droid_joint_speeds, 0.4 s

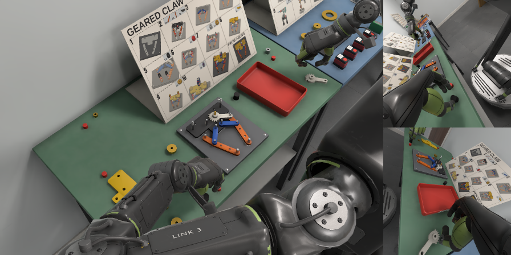R joints 75 95 -100 119 105 -34 -42, 340 -339 73, 2 3 -100, 64 77 3, 12, tips 17 28 106, 17 66 108, 7 43 74, -10 40 66, -22 40 59. L joints 105 65 -141 129 101 -26 -47, 277 178 46, -1 0 -100, -1 100 0, 25, tips 15 -26 125, 23 -67 125, 6 -67 125, -10 -40 66, -21 -39 60. Torso joints 386. Base. Camera 16 492 915, 40 -40 -82, -70 -71 0

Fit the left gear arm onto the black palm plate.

[-0.15, -0.07, -0.18, -0.29, 0.48, 0.17, -0.74, 0.87, 0.000, 0.000, 0.000, 0.000, 0.000, 0.000, 0.000, 0.000, 0.000, 0.000, 0.000, 0.000, 0.000, 0.000, 0.000, 0.00, 0.00, 0.00, 0.00, 0.00, 0.00, 0.00, 0.73, 0.000, 0.000, 0.000, 0.000, 0.000, 0.000, 0.000, 0.000, 0.000, 0.000, 0.000, 0.000, 0.000, 0.000, 0.000, 0.000, 0.000, 0.000, 0.000]
